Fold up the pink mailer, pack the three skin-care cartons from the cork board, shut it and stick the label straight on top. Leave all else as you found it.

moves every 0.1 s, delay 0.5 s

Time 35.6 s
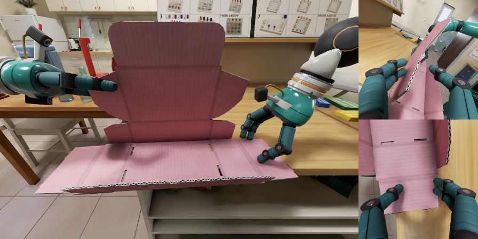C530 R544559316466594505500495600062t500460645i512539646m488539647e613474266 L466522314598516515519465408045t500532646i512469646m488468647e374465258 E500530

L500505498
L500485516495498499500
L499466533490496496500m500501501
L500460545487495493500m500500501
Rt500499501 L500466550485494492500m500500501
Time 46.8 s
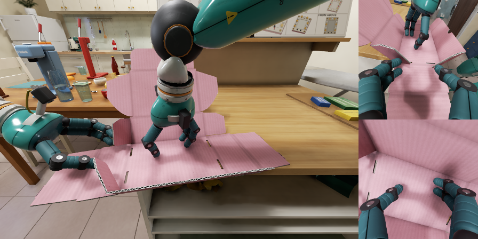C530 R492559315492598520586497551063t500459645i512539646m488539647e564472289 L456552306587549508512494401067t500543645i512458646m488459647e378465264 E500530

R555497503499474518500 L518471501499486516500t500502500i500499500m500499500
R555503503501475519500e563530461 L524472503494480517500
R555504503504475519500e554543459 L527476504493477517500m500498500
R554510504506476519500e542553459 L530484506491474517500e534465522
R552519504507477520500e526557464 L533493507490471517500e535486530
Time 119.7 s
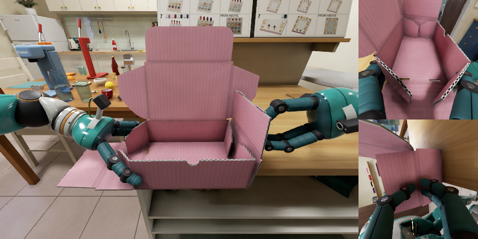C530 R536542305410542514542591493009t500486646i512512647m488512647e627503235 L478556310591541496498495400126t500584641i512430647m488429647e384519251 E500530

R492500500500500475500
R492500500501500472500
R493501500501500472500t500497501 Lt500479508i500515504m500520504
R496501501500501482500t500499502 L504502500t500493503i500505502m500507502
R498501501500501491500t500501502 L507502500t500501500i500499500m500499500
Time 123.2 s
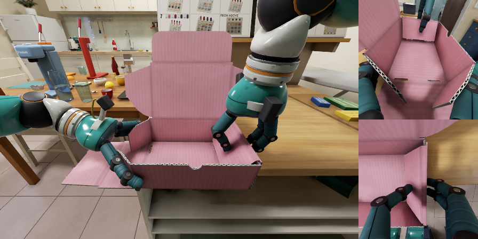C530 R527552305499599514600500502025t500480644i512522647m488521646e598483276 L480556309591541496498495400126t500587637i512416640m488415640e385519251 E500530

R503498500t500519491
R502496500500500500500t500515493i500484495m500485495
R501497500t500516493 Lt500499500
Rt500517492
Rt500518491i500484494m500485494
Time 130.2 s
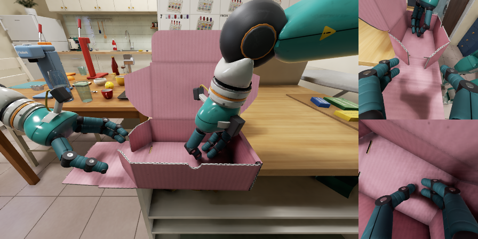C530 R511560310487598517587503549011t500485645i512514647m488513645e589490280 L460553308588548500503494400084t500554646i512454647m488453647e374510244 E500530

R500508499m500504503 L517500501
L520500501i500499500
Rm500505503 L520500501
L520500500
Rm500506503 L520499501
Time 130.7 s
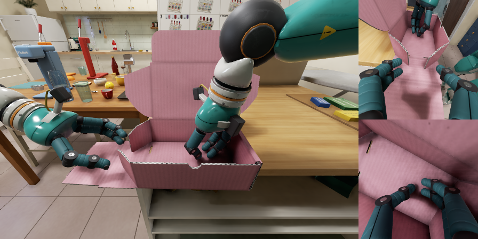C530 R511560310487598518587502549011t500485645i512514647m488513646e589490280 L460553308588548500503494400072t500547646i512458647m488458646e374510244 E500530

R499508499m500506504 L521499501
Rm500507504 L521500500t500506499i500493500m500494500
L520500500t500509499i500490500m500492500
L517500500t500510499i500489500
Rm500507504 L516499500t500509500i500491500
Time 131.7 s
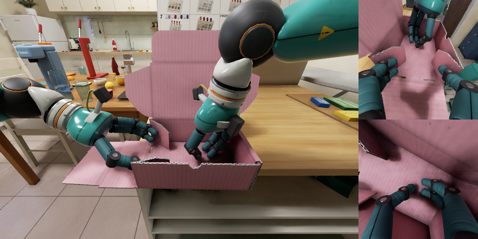C530 R511560310488598518587502549011t500485645i512514647m488513646e589490280 L479553308588548500503494400087t500552645i512448647m488448647e381513252 E500530

Rm500508505
R500509499 L499501499t500496500i500504500m500505500
Rm500509504 L488501499t500491500i500510500
L476501500500500501500t500491500i500510500m500505500
R500509499 L469501501t500499500i500505500m500505500
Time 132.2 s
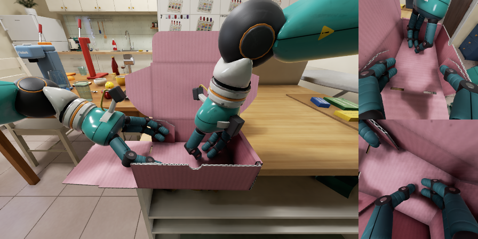C530 R511560310488598518587502549012t500485645i512514647m488513646e589490280 L485553308588548500503494400090t500554646i512446647m488447646e384514254 E500530

Rm500510504 L469500502t500502500i500503500m500505500
L470500502t500502500m500505500
Rm500510504 L474500502t500498500
L486500501t500496500
Lt500493500i500506500m500506500
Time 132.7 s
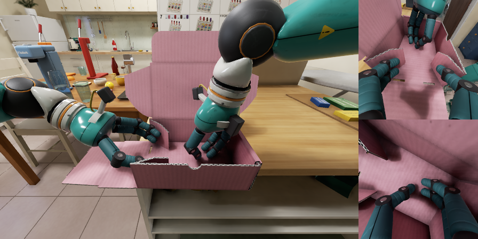C530 R511560310487598518587502549011t500485645i512514647m488513646e589490280 L479553308587549500503494400075t500546646i512455647m488452646e381514252 E500530

L500500501t500501500i500501500m500501500
Rm500511505 Lt500499500m500499500
Lt500501500i500498500
Li500498500
L499501501t500496500i500504500m500505500
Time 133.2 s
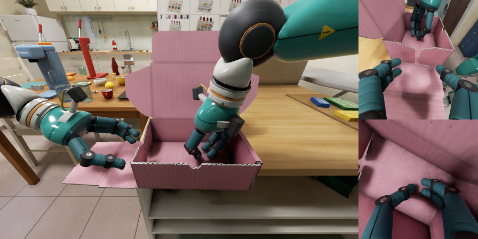C530 R511560310487598518587502549012t500485645i512514647m488514646e589490280 L467553308587549500503494400071t500546646i512457647m488457646e376512247 E500530

L493500500t500488500i500512500m500512500
L486500500499499499500m500512500e493494495
L480499500495495498500t500488500i500512500m500512500e489494489
L476500499491489496500t500488500i500512500m500512500e487496483
L475500498487485494500t500488500i500512500m500512500e487498477
Rm500512504 L475500499484482491500t500487500i500512500m500512500e487499474
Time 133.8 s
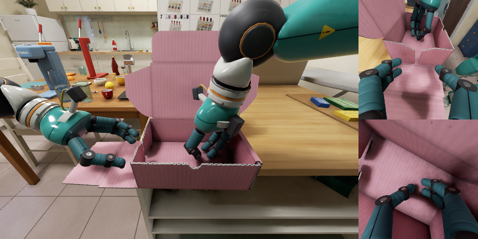C530 R511560310487598518587502549012t500485645i512514647m488514646e589490280 L467553308587549500503494400066t500543646i512459647m488459646e376512247 E500530

L476499499482481489500t500487500i500512500m500512500e489501474
Rm500512504 L475501498481481488500t500496499i500504499m500503499
L475499499481483487500t500488495i500510497m500510497
Rm500512505 L476500499481484485500t500497499i500502499m500502499
L476500499481485484500t500489497i500508498m500508498
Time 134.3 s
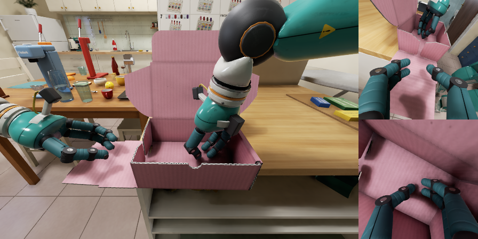C530 R511559310487598518587502549012t500485645i512514647m488514646e589490280 L456552308589544507517481403033t500526646i512476647m488476647e371509239 E500530

L476501498481486483500t500484493i500513495m500512495
L476501499481487482500t500502501i500499501m500499501
L476503499481489481500t500497499i500504499m500503499
L479509499481491480500t500510505i500494503m500494504
L484515499481492480500
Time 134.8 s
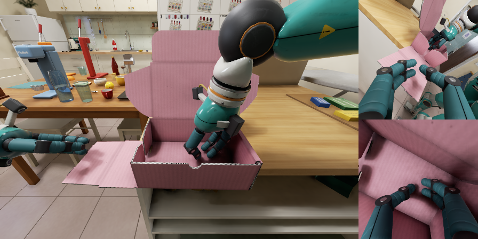C530 R511560310487598518587502549012t500485645i512514647m488514646e589490280 L441551307593526526537441429006t500511643i512488645m488488645e366510226 E500530

L492521500481493479500
L499525500482494478500
L504526500483496479500e519524505
L505526500485498482500
L505525501491499489500
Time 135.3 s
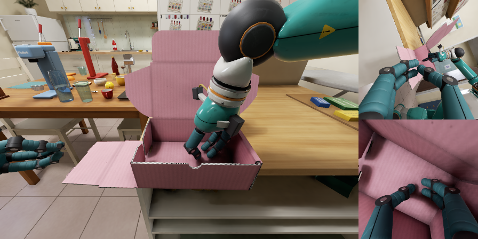C530 R511560310487598518587502549012t500485645i512514647m488514646e589490280 L429553306592506540522410462000t500508643i512492645m488491645e367515217 E500530

L505524501
L504520501
L504515500
L510508500
L516503500
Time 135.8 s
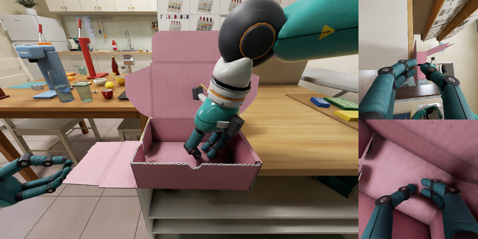C530 R511560310487598518587502549012t500485645i512514647m488514646e589490280 L429566306587486547489401493007t500513646i512489646m488488647e376528218 E500530

L519500501
L520500501
L521500501
L519499500
L510490500499500501500
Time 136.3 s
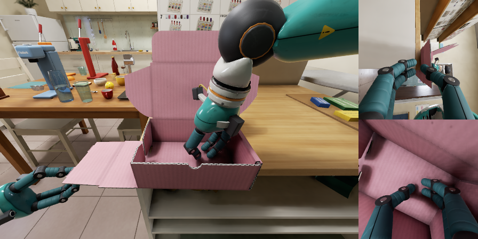C530 R511560310487598518587502549012t500485645i512514647m488514646e589490280 L432574306587486548487401493007t500513646i512489646m488488647e382534221 E500530

L502479501499501503500
L499473501497502505500
L502472501496504508500e472470501
L507471500495505510500
L510471501494506512500
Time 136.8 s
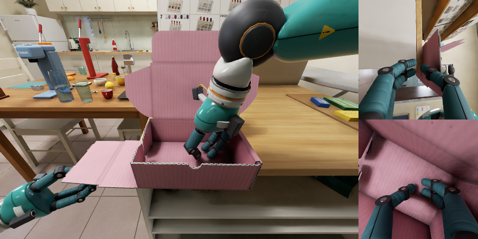C530 R511560310487598518587502549012t500485645i512514647m488514646e589490280 L443573306587486548488401493007t500513646i512489646m488488647e384536219 E500530

L513472501493507513500t500501500
Rm500513505 L516474502494508514500
L519478501494509515500
L521481501495509514500
L521485502496509513500
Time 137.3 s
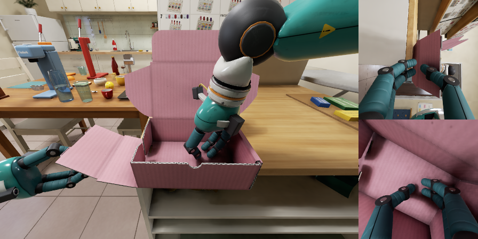C530 R511559310487598518587502549012t500485645i512514647m488514646e589490280 L444560306590499544499400499007t500513646i512489646m488488647e372523218 E500530

L521488502496509512500
L521491502497508510500
L520494502498507508500t500502500
L519496501499505505500
L518497501500504502500t500502501
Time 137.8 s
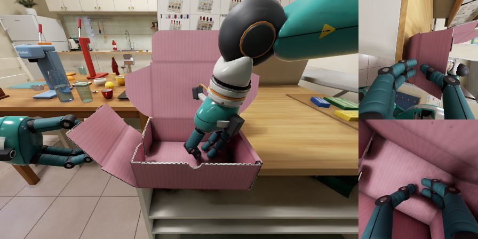C530 R511559310487598518587502549012t500485645i512514647m488514646e589489280 L455546305592528528527404508007t500512645i512489646m488488647e364501231 E500530

L516499501500504500500
L513500501
L508500501500501500500
hold
hold
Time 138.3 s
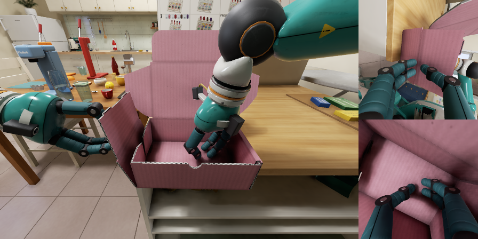C530 R511559310487598518587502549012t500485645i512514647m488514646e589489280 L465543306589542516542409507008t500513645i512489646m488488647e366490245 E500530

hold
hold
L500501501t500499500
hold
L501501502
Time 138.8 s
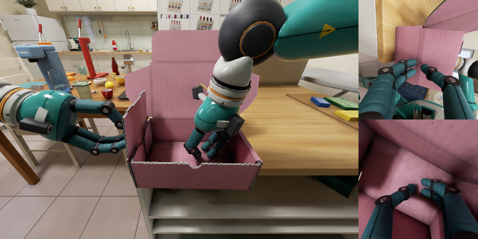C530 R511559310487598518587502549012t500485645i512514647m488514647e589490280 L470542306590542513542409506009t500514646i512489646m488488647e369491248 E500530

hold
hold
L500501501t500501500
L501501501500501499500t500505500i500496500m500496500
L506502501503503496500t500512500i500490500m500491500e504511501
L511503502505504493500t500513500i500491500e506519501
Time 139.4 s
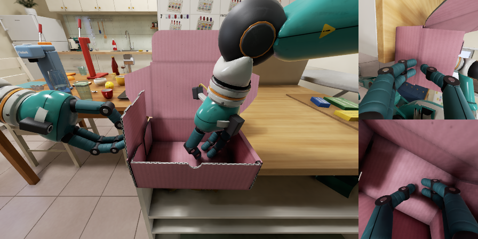C530 R511559310487598518587502549012t500485645i512514647m488514647e589490280 L470542306590542513542409506007t500513646i512489646m488488647e369491248 E500530

L510503502504503499500t500512500
L509502500502502509500t500510500
L509501500501501520500t500507501e506460523
L509501500501500526500e513448530
L507501500501500528500e519444533
Rm500512505 L507502500500500529500t500501501e526450534
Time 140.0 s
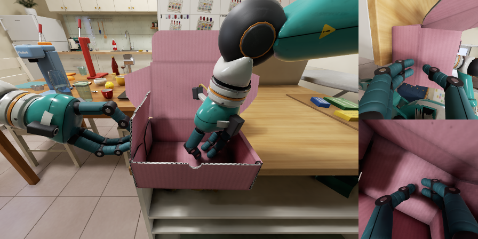C530 R511559310487598518587502549012t500485645i512514647m488514647e589490280 L471543306592538511538408502017t500518645i512483646m488483647e370495249 E500530

L507503501500500532500t500499501e534457535
L506502503501499532500t500497501e539464533
L503501503502499521500t500496501e528478521
Lt500496501
Lt500496500
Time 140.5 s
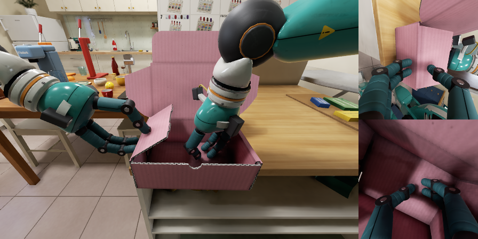C530 R511560310487598518587502549012t500485645i512514647m488515647e589490280 L476544306576565511565424497031t500527645i512479646m488479647e375477260 E500530

Lt500496500
Lt500496499
Rm500513504 L500502502t500496499
L500502502500500502500t500496499
L501503502500500510500
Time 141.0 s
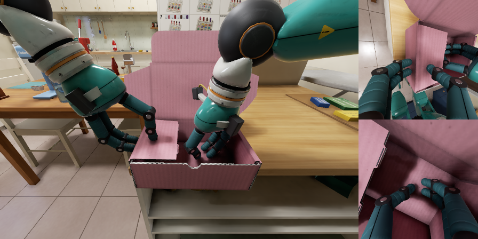C530 R511560310487598518587502549012t500485645i512514647m488514647e589490280 L477545306545588512589455497030t500526646i512479646m488479647e388462273 E500530

L503505502500500521500
L505509502501499527500
L505513502501499529500e558488527
Rm500512504 L503515502501500522500
L501516501501500513500t500501500
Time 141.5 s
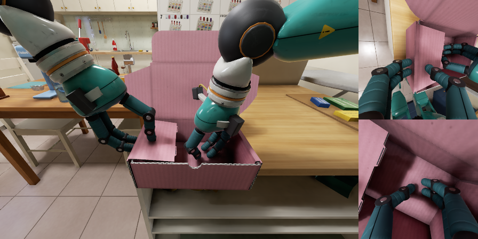C530 R511560310487598518587502549012t500485645i512514647m488514647e589490280 L478545306544589512590456497026t500522646i512479646m488479647e389462273 E500530

Rm500512505 L498518501
L498518501i500502500m500503499
L497514501t500496499m500504499
L496509501t500494499i500504499m500505499
L496505501t500493498m500504499
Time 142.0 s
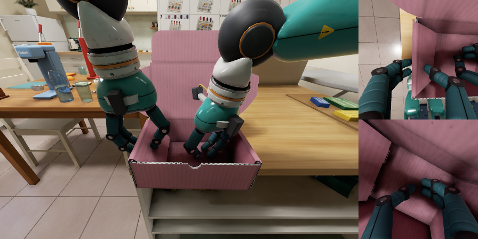C530 R510560310487598518587502549012t500485645i512514647m488514646e589490280 L479549306506599514600495496024t500520645i512479646m488479647e411457284 E500530

L494503501t500493498i500504499m500504499
L493501501t500492498i500503499
L493500501t500491498i500503499m500503499
Rm500513505 L494500501t500489497i500503499m500503499
L495499501t500487496m500503499
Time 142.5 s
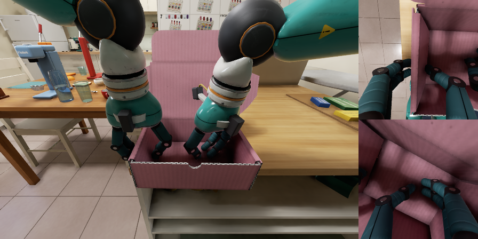C530 R511560310487598518587502549012t500485645i512514647m488514646e589490280 L479556306501599514600499497022t500521645i512481646m488482646e415460286 E500530

L496498501i500503499m500504499
Rm500516506 L496497501t500486495m500504498
L497497501t500484494i500505498m500506498
Rm500517506 Lt500483494i500506498m500506498
Lt500482494m500506498
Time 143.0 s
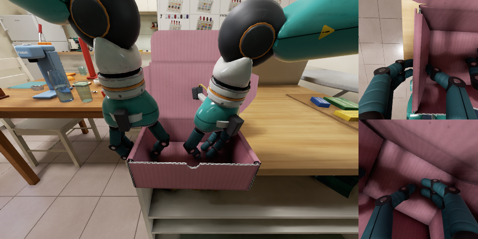C530 R510560310487597518587503549011t500485645i512514647m488512646e589490280 L478555306502599514600499497020t500522646i512485645m488485645e413460285 E500530

Rm500518505 Lt500482493i500507498m500507497
Lt500481493m500508497
Rm500519505 Lt500481492i500508497m500509497
Lt500480492
Rm500519505 L497498501t500479491i500509496m500510496
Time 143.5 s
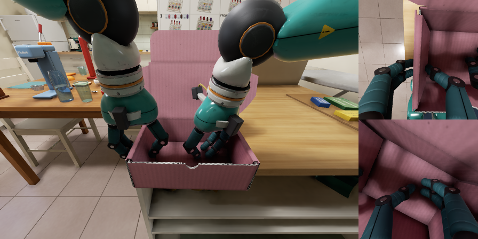C530 R510559310487597518587503550011t500485645i512514647m488512646e589490280 L477554306501599514600499496018t500521646i512486645m488486645e413460285 E500530

Rm500520505 L497496501t500478491i500510496
Lm500511495
Lt500477490i500511496m500512495
Rm500521506 L498497501t500478490i500512495m500513495
Lt500479490i500513495m500513495
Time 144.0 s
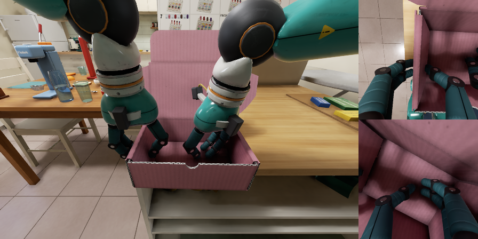C530 R510560310486597518587503550011t500485645i512514647m488512646e589490280 L477554306501599514600499496017t500521646i512486645m488486645e413460285 E500530

Lt500482492i500513495m500513495
Lt500481491m500514494
Lt500483492i500512495m500512495
Lt500493497i500505498m500505498
Lt500501500i500499500m500499500
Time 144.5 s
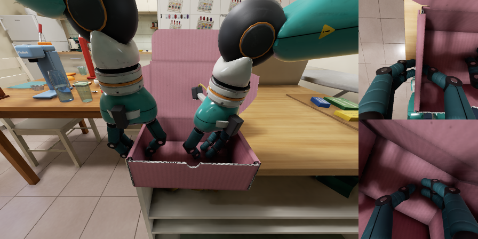C530 R510560310487597518587503549012t500485645i512514647m488514646e589490280 L477554306501599514600500497004t500512643i512490644m488490644e413459285 E500530

Lt500502500i500498500m500498500
Lt500503499i500497499m500497499
Lt500503499i500496499m500496499
Lt500507500i500492501m500492501
Lt500507501i500491502m500491502
Lt500506501i500492502m500492502
hold
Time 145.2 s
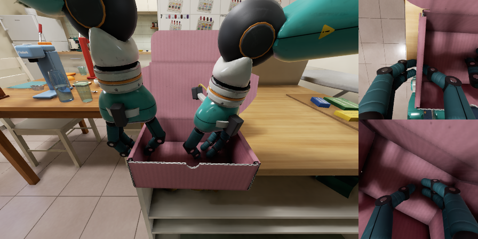C530 R510560310487597518587503550012t500485645i512514647m488514647e589490280 L477553306501599514600500497009t500515645i512489645m488489645e413459285 E500530

Lt500502501i500497501m500497501
L500491500
L500479500
L501468501
L502464501499500499500e495477493
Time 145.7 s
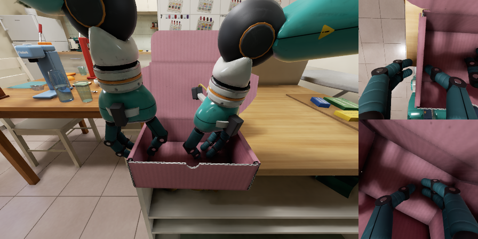C530 R510560310487597518587503550012t500485645i512514647m488514647e589490280 L477553306501599514600500497024t500522645i512480646m488480646e413459285 E500530

L508472503494501489500
L516486505488501476500
L513498505490501479500
L507505504496500490500
L505509501
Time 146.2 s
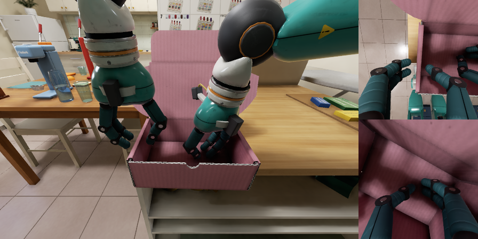C530 R510559310487597518587503550012t500485645i512514647m488514647e589490280 L477543306501599514600499497029t500524645i512478646m488478647e411454283 E500530

L502510501
L500510501
Rm500518505 L500510501
L500510500m500497501
Li500497501
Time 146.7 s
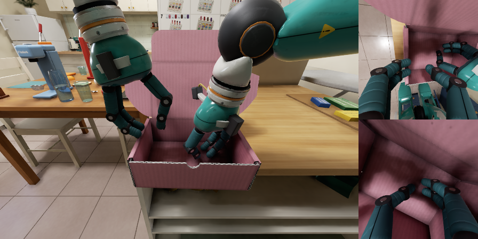C530 R510559310487597518587503550012t500485645i512514647m488515647e589490280 L483538307526596502596474497029t500524645i512478646m488478647e402456280 E500530

Li500496502m500495502
Rm500517505 Li500495502m500494503
Lm500493503
Li500494503m500492503
L500510500i500493503m500491503
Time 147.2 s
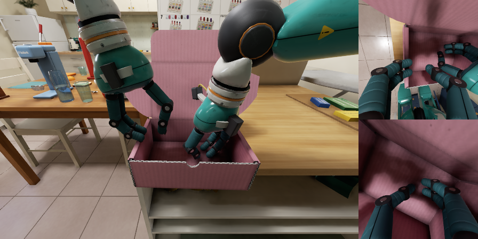C530 R510560310487597518587503550013t500485645i512514647m488515647e589490280 L483541307526596503597474497026t500524645i512480645m488481645e403458281 E500530

L500512500
Rm500516505 L500513500i500492503m500490504
Lm500489504
Li500491503
Lm500488504
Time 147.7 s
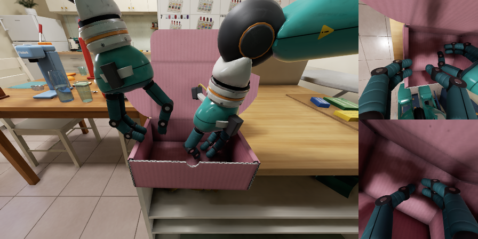C530 R510559310487597518587503550012t500485645i512514647m488515647e589490280 L483541307526597503597474497026t500524645i512480646m488480645e403458281 E500530

R504508500 L500512500t500502500i500488503m500485504
R504493500m500515505 L500507500501500503500i500487503m500484504
R503472500 L500500500503500508500t500502500i500486503m500483504
R501454502m500507502e505470502 L496495500505500511500i500486503m500483504
R500447501m500490497 L491493499506500511500
R500448500m500487495 L487496497505499511500i500502500m500492501
R499453499m500488496 L486502497505499511500i500508498m500507498
